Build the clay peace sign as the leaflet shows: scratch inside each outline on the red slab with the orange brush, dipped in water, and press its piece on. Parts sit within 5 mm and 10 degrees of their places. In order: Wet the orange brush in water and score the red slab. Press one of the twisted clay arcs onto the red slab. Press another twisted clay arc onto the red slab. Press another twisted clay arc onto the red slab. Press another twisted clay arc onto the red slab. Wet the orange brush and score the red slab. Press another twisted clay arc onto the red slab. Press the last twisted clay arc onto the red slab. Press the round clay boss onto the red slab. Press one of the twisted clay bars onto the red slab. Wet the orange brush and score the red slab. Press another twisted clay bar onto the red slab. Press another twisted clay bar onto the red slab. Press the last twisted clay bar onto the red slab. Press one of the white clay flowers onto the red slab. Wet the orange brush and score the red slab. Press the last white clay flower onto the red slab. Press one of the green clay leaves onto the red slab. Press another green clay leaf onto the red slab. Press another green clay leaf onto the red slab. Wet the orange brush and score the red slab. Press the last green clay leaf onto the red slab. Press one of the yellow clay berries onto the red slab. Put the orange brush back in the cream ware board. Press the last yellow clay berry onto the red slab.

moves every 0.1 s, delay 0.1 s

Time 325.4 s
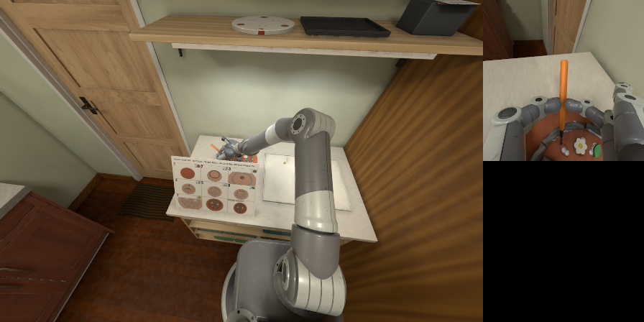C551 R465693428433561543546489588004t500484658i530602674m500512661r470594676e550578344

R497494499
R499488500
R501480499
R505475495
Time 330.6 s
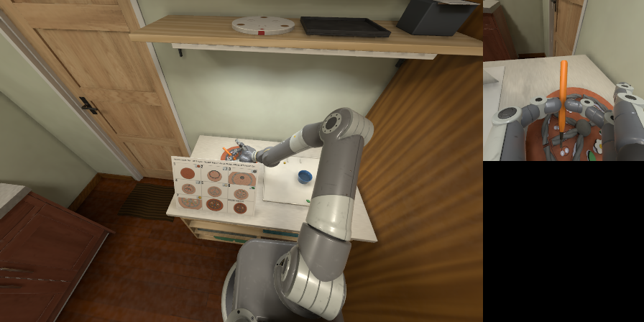C551 R484685414425548546548492587004t500484658i530603674m500512661r470594676e569570335

R492487496
R495495497
hold
hold
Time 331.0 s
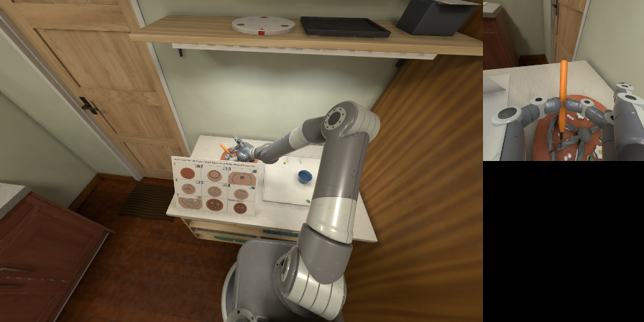C551 R481680412425548546548492587004t500484658i530603674m500512661r470594676e568567333

hold
hold
R503503501501500502500
R507506503502500504500
R512511505502500507500
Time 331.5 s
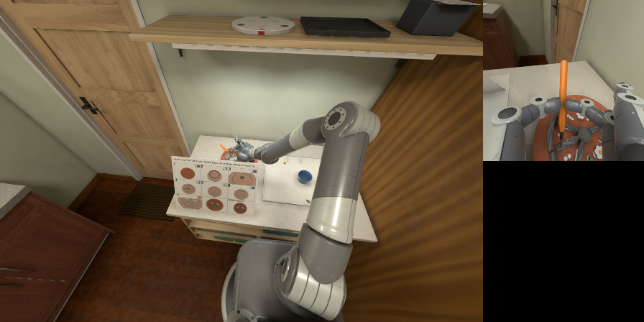C551 R482680413424546546548492587004t500484658i530603674m500512661r470594676e570570334

R515516505503500509500
R513517504503500507500
R508515502502500505500
R502512501
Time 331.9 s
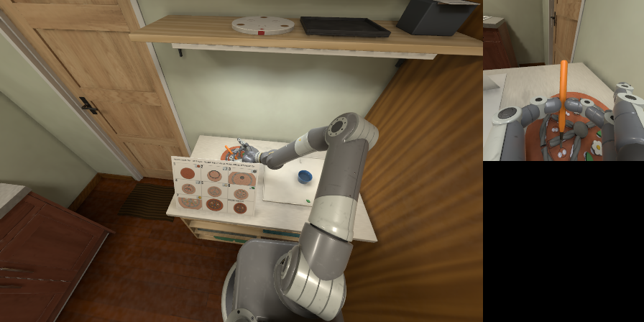C551 R487687415420536548549493587004t500484658i530603674m500512661r470594676e577582338

R500510500
R500506500
hold
R498500500
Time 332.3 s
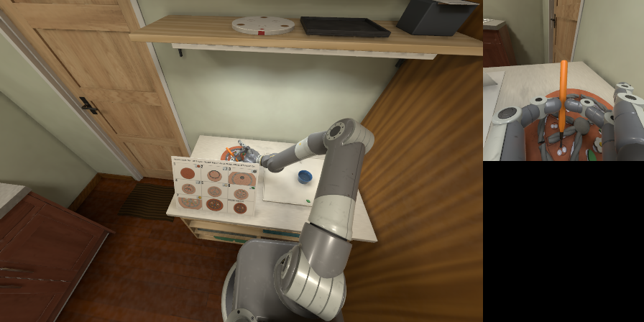C551 R488690415419535548549494587004t500484658i530603674m500512661r470594676e578584339

R496500500
R496500500
R496499500
R498494500
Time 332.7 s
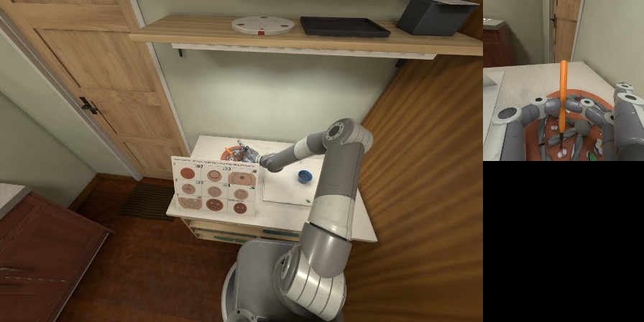C551 R486690415419535548549494587004t500484658i530603674m500512661r470594676e577584339

R500488500
R507480499e504484490
R512475498e507479486
R513479499
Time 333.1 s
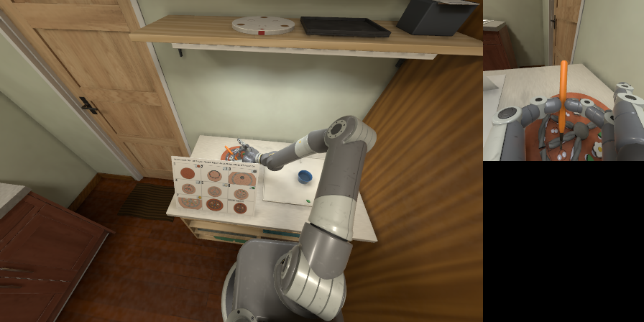C551 R488684415420535548549494587004t500484658i530603674m500512661r470594676e579577335

R509487499
R504495500
R502498500
hold
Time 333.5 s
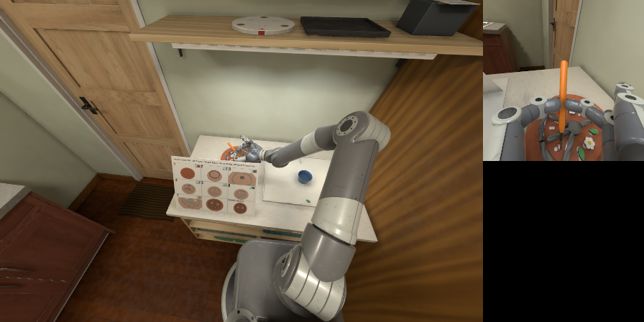C551 R491679414419535548549494587004t500484658i530603674m500512661r470594676e579574333

hold
hold
R497506501500500501500
R493513501500500502500
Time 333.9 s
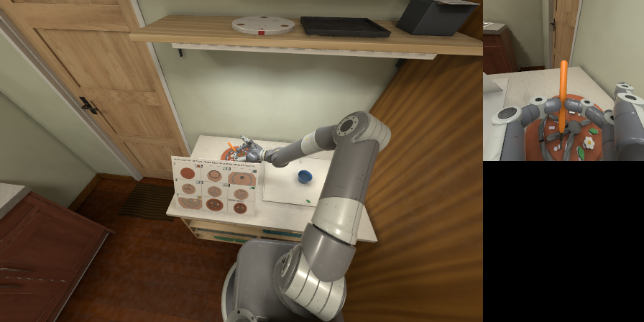C551 R491680415419534548549494587004t500484658i530603674m500512661r470594676e579576334

R492519501501500503500
R493521501
R496518501501500501500
R498514500
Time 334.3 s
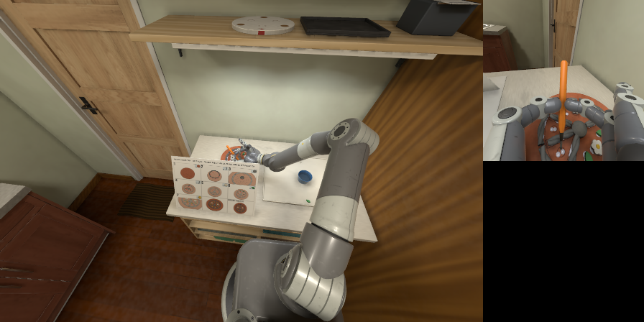C551 R488688415418531548549494587004t500484658i530603674m500512661r470594676e580585338

R499508499
hold
R499500500
R497500500
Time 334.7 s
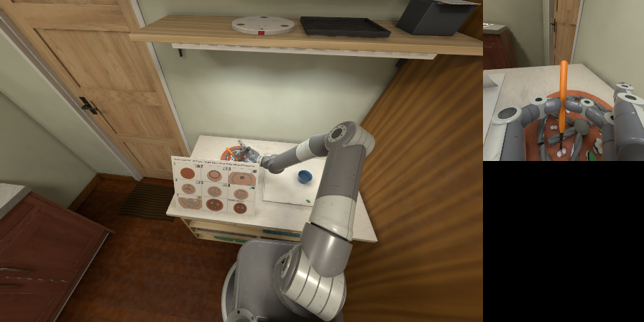C551 R488690415418531548549494587004t500484659i530603674m500512661r470594676e580587339

R495500501
R495500500
R495500500
R495501500
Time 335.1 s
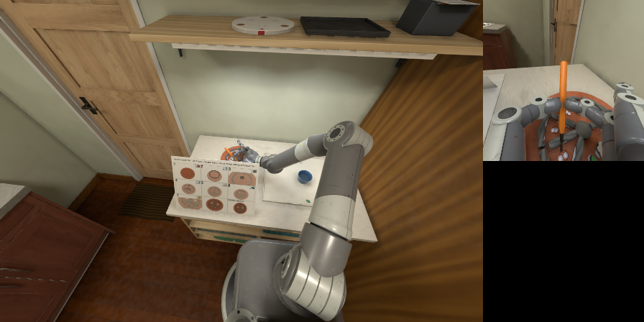C551 R486690415418532548549494587004t500484658i530603674m500512661r470594676e579587339

hold
R499499500
R502492500
R505484501
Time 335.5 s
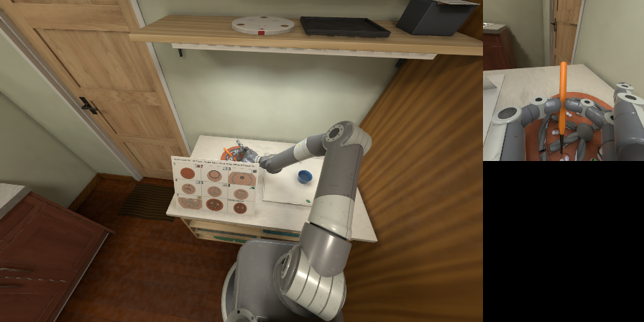C551 R485689415418531548549494587004t500484659i530603674m500512661r470594676e579586339

R513479503
R520477505
R521482506
R516489506
